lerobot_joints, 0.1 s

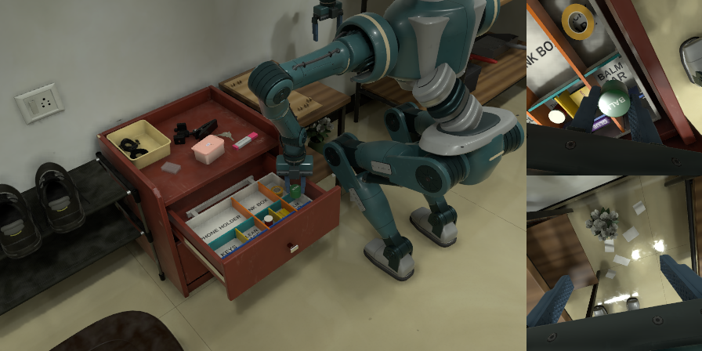R joints 91 15 -98 53 -84 85 -143, 604 -130 598, -1 0 -100, -1 -100 0, 110. L joints 40 100 -112 129 32 -35 19, 116 406 389, 1 0 -100, -63 -77 0, 35. Torso joints 52. Base. Camera -805 1071 1386, 66 -40 -64, -56 -83 -7
{"right_j1.pos": 91.3, "right_j2.pos": 15.5, "right_j3.pos": -98.0, "right_j4.pos": 52.7, "right_j5.pos": -84.3, "right_j6.pos": 85.1, "right_j7.pos": -142.8, "right_grip.pos": 100, "left_j1.pos": 39.9, "left_j2.pos": 100.4, "left_j3.pos": -111.8, "left_j4.pos": 129.3, "left_j5.pos": 32.4, "left_j6.pos": -35.2, "left_j7.pos": 19.3, "left_grip.pos": 32, "t1.pos": 52.3, "forward.pos": 0.0, "left.pos": 0.0, "turn_left.pos": 0.0}

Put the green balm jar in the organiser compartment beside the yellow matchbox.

{"right_j1.pos": 91.3, "right_j2.pos": 15.5, "right_j3.pos": -98.0, "right_j4.pos": 52.7, "right_j5.pos": -84.3, "right_j6.pos": 85.1, "right_j7.pos": -142.8, "right_grip.pos": 100, "left_j1.pos": 39.8, "left_j2.pos": 99.5, "left_j3.pos": -112.1, "left_j4.pos": 128.5, "left_j5.pos": 31.8, "left_j6.pos": -35.1, "left_j7.pos": 20.1, "left_grip.pos": 23, "t1.pos": 52.3, "forward.pos": 0.1, "left.pos": 0.0, "turn_left.pos": 0.0}
